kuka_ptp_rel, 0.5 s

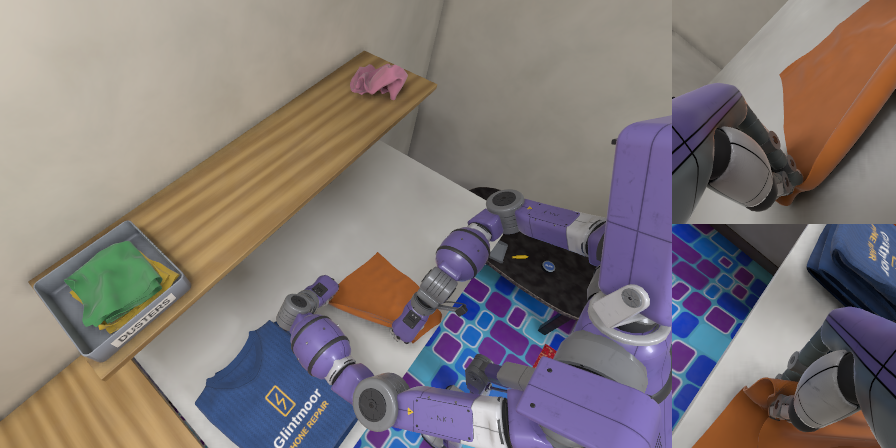R joints 81 20 -92 107 52 -57 1, 346 91 812, 6 -13 -99, 4 99 -13, 0, tips 15 42 124, 22 50 126, 4 48 126, -13 48 122. L joints 76 27 -50 46 101 -69 -95, 590 150 812, 14 -17 -98, 0 98 -17, 0, tips 11 -44 122, 21 -45 124, 2 -52 128, -12 -47 122. Torso joints 450. Base. Camera 305 451 1826, 36 -42 -83, -76 -65 0

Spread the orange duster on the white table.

R: PTP_REL {A1 0.19, A2 -0.17, A3 0.16, A4 0.10, A5 0.17, A6 -0.30, A7 0.13}
R: GRIP(0.6)
R: SET_thumb({thumb_x -6.0, thumb_y -48.9, thumb_z 24.2})
R: SET_index({index_x 3.4, index_y 38.5, index_z 14.6})
R: SET_middle({middle_x -1.2, middle_y 30.4, middle_z 9.0})
R: SET_ring({ring_x -0.7, ring_y 18.3, ring_z 0.9})
L: PTP_REL {A1 0.21, A2 -0.05, A3 0.05, A4 -0.34, A5 0.05, A6 -0.22, A7 -0.15}
L: GRIP(0.5)
L: SET_thumb({thumb_x -5.8, thumb_y 43.8, thumb_z 23.0})
L: SET_index({index_x 4.4, index_y -37.6, index_z 15.1})
L: SET_middle({middle_x -1.5, middle_y -25.0, middle_z 6.7})
L: SET_ring({ring_x -0.6, ring_y -14.9, ring_z 0.0})
